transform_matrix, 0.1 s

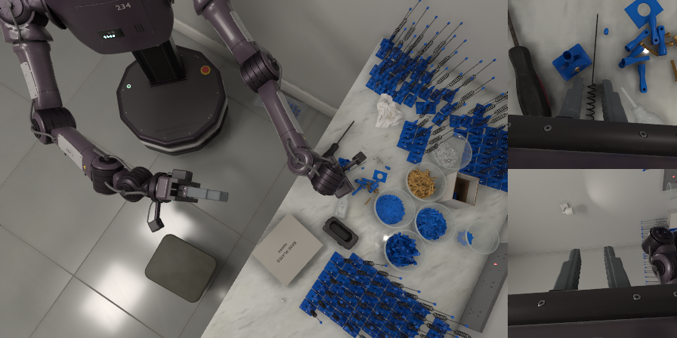R 670 171 1052, 38 89 26, -2 29 -96, 28. L 646 526 765, -13 44 -89, 96 28 0, 22. Camera 791 215 1786, -22 6 -97, 23 97 1
right matrix: 0.923 -0.016 0.384 0.670 -0.363 0.289 0.886 0.171 -0.125 -0.957 0.261 1.052; gripper: 0.028
left matrix: -0.244 0.961 -0.128 0.646 0.855 0.276 0.439 0.526 0.457 -0.003 -0.889 0.765; gripper: 0.022

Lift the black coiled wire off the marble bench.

right matrix: 0.923 -0.017 0.384 0.670 -0.363 0.289 0.886 0.172 -0.126 -0.957 0.261 1.052
left matrix: -0.244 0.961 -0.129 0.645 0.855 0.276 0.439 0.525 0.457 -0.003 -0.889 0.765; gripper: 0.000
